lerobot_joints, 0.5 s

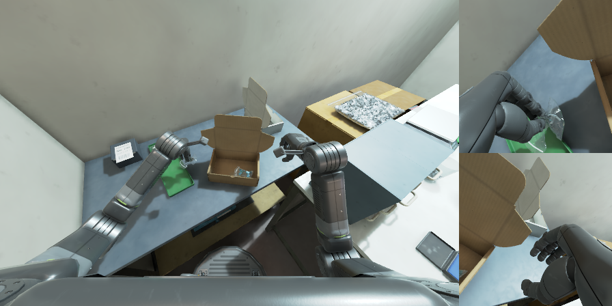R joints 13 14 -6 130 7 -90 18, 450 -210 209, 25 6 -97, 97 -6 25, 38, tips 15 20 124, 21 73 125, 4 74 125, -13 74 122, -27 76 109. L joints 29 25 -33 107 10 -89 48, 501 187 121, 2 -2 -100, -97 -24 -2, 0, tips 12 -33 125, 20 -48 125, 3 -48 126, -13 -47 122, -28 -49 110. Torso joints 396. Base. Head 0 50. Camera 68 0 663, 64 0 -77, 0 -100 0
{"right_j1.pos": 13.1, "right_j2.pos": 13.5, "right_j3.pos": -6.0, "right_j4.pos": 130.5, "right_j5.pos": 7.4, "right_j6.pos": -90.5, "right_j7.pos": 18.0, "right_grip.pos": 40, "right_thumb_x.pos": 14.6, "right_thumb_y.pos": 20.2, "right_thumb_z.pos": 124.2, "right_index_x.pos": 21.1, "right_index_y.pos": 73.5, "right_index_z.pos": 125.0, "right_middle_x.pos": 3.8, "right_middle_y.pos": 73.8, "right_middle_z.pos": 125.3, "right_ring_x.pos": -12.6, "right_ring_y.pos": 74.5, "right_ring_z.pos": 121.5, "right_little_x.pos": -27.5, "right_little_y.pos": 76.2, "right_little_z.pos": 109.4, "left_j1.pos": 28.7, "left_j2.pos": 25.3, "left_j3.pos": -32.6, "left_j4.pos": 106.7, "left_j5.pos": 9.9, "left_j6.pos": -89.4, "left_j7.pos": 48.3, "left_grip.pos": 0, "left_thumb_x.pos": 12.2, "left_thumb_y.pos": -33.4, "left_thumb_z.pos": 124.5, "left_index_x.pos": 20.2, "left_index_y.pos": -47.6, "left_index_z.pos": 124.6, "left_middle_x.pos": 3.3, "left_middle_y.pos": -48.1, "left_middle_z.pos": 126.1, "left_ring_x.pos": -13.0, "left_ring_y.pos": -47.1, "left_ring_z.pos": 121.9, "left_little_x.pos": -28.0, "left_little_y.pos": -49.5, "left_little_z.pos": 109.6, "t1.pos": 395.8, "forward.pos": 0.0, "left.pos": 0.0, "turn_left.pos": 0.0, "pan.pos": 0.0, "tilt.pos": 50.0}

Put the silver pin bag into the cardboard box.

{"right_j1.pos": 13.1, "right_j2.pos": 13.5, "right_j3.pos": -6.0, "right_j4.pos": 130.5, "right_j5.pos": 7.4, "right_j6.pos": -90.4, "right_j7.pos": 18.0, "right_grip.pos": 40, "right_thumb_x.pos": 14.8, "right_thumb_y.pos": 20.5, "right_thumb_z.pos": 124.2, "right_index_x.pos": 21.1, "right_index_y.pos": 73.3, "right_index_z.pos": 125.0, "right_middle_x.pos": 3.8, "right_middle_y.pos": 73.5, "right_middle_z.pos": 124.6, "right_ring_x.pos": -12.6, "right_ring_y.pos": 74.2, "right_ring_z.pos": 121.5, "right_little_x.pos": -27.5, "right_little_y.pos": 75.7, "right_little_z.pos": 109.4, "left_j1.pos": 33.1, "left_j2.pos": 19.9, "left_j3.pos": -40.2, "left_j4.pos": 104.8, "left_j5.pos": 15.8, "left_j6.pos": -82.5, "left_j7.pos": 38.1, "left_grip.pos": 0, "left_thumb_x.pos": 16.0, "left_thumb_y.pos": -51.3, "left_thumb_z.pos": 118.9, "left_index_x.pos": 19.7, "left_index_y.pos": -40.6, "left_index_z.pos": 121.6, "left_middle_x.pos": 4.3, "left_middle_y.pos": -43.3, "left_middle_z.pos": 122.7, "left_ring_x.pos": -12.9, "left_ring_y.pos": -46.7, "left_ring_z.pos": 121.8, "left_little_x.pos": -27.9, "left_little_y.pos": -49.4, "left_little_z.pos": 109.6, "t1.pos": 396.0, "forward.pos": 0.1, "left.pos": 0.1, "turn_left.pos": 0.0, "pan.pos": 0.0, "tilt.pos": 50.0}
